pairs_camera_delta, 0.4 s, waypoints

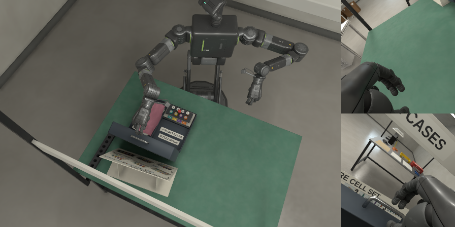R -154 92 1490, -15 71 68, -39 59 -70, 28, tips 15 25 124, 23 68 125, 6 68 125, -10 41 66, -21 39 60. L 502 -90 1783, -6 45 89, 18 -87 46, 27, tips 15 -26 124, 23 -67 125, 6 -68 125, -10 -41 66, -22 -39 59. Base. Camera 2564, -1 -45 -90

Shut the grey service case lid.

R: position x=-12 y=+30 z=-6 rotation rx=-0.3 ry=-0.1 rz=+0.1 grip=-1 thumb thumb_x=+0 thumb_y=+1 thumb_z=+1 index index_x=+1 index_y=-1 index_z=+1 middle middle_x=+0 middle_y=+0 middle_z=+0 little little_x=+0 little_y=+0 little_z=+0 | L: position x=+0 y=+0 z=+0 rotation rx=-0.1 ry=+0.0 rz=+0.0 thumb thumb_x=+0 thumb_y=+0 thumb_z=+0 index index_x=+0 index_y=+0 index_z=+0 middle middle_x=+0 middle_y=-1 middle_z=+0 ring ring_x=+0 ring_y=+0 ring_z=+0 little little_x=+0 little_y=+0 little_z=+0
